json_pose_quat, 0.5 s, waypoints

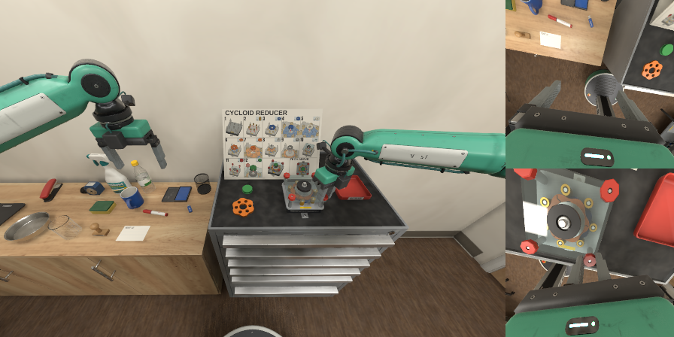R 515 -249 90, 0 1 -100, 40 -92 -1, 23. L 510 305 237, 0 0 -100, 0 -100 0, 110. Base. Camera 140 -1 529, 76 -1 -65, -1 -100 0
{"right": {"position": [0.515, -0.249, 0.090], "rotation": [0.003, -0.979, -0.205, 0.000], "gripper": 0.023}, "left": {"position": [0.510, 0.305, 0.237], "rotation": [0.000, 1.000, 0.000, -0.001], "gripper": 0.110}, "base": [0.000, 0.000, 0.000]}

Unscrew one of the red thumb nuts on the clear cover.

{"right": {"position": [0.514, -0.248, 0.090], "rotation": [0.004, -0.951, -0.308, -0.001], "gripper": 0.038}, "left": {"position": [0.510, 0.306, 0.237]}, "base": [0.000, 0.000, 0.001]}
